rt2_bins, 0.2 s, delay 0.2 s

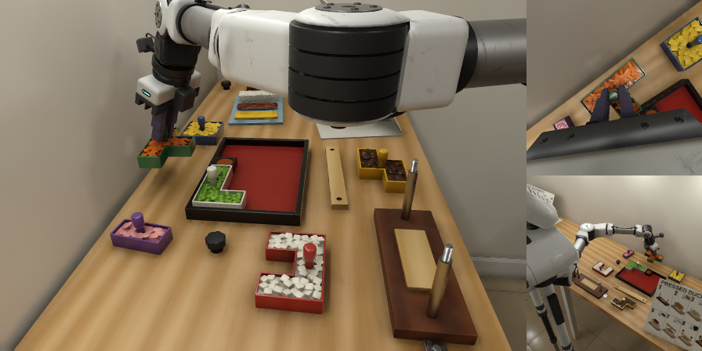R 901 -14 104, 37 -7 -93, -18 -98 0, 17. Base. Camera 469 554 407, 33 -80 -51, -93 -36 -4

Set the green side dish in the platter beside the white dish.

0 90 122 130 128 128 124 255 128 128 128
